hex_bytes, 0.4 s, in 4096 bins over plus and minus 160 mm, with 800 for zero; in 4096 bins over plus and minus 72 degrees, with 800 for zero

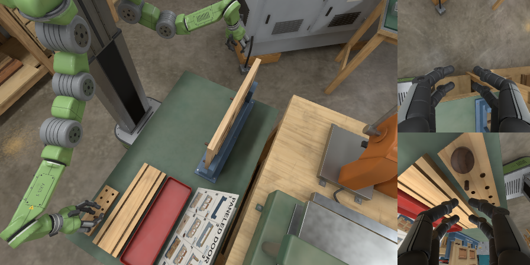R -403 889 52, 43 88 23, -56 6 83, 17, tips 18 -17 147, 18 16 147, -18 17 146, -18 -17 147. L 224 802 884, 34 93 10, 82 -25 -51, 35, tips 19 25 146, 18 -26 147, -18 -26 147, -18 25 147. Base. Camera 972, 1 91 42, 100 -1 0

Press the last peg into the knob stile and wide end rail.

8B58207DF7D77DA86DDCB800800800800800800800800800800800800800800800800800800B99800800800800800800800800800800800800800800800
